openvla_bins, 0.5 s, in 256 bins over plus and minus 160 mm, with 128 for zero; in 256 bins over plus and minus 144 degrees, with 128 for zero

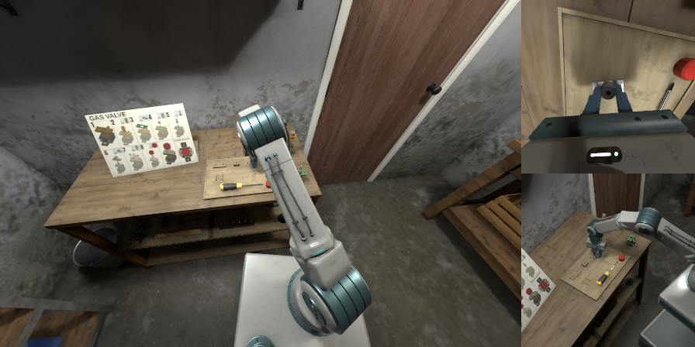R -36 -52 897, 1 64 77, 39 70 -60, 26. Camera 691, 0 -64 -77

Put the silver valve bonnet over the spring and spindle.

131 116 111 128 126 126 38
